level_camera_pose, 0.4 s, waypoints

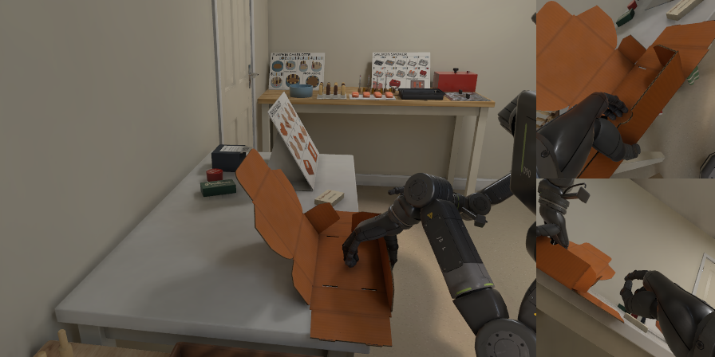R 356 493 1074, -90 44 -3, -44 -90 -2, 0, tips 33 78 94, 29 110 121, 5 40 64, -10 38 59, -22 38 55. L 228 513 830, 1 100 -1, 87 -1 -49, 63, tips 15 -8 124, 22 -86 125, 4 -86 125, -13 -86 121, -28 -89 109. Base. Camera 1330, 0 35 94, 100 1 0
R589623519410544497456410498000t500500500i500500500m500500500r500500500l500500500 L557628458501600499587499451063t500500500i500500500m500500500r500500500l500500500 B500500500

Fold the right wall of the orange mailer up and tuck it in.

R589623519410544497456410498046t488431533i493496502m499535558r498521555l500503537 L558631457504600497587495451065m500497502r500499500
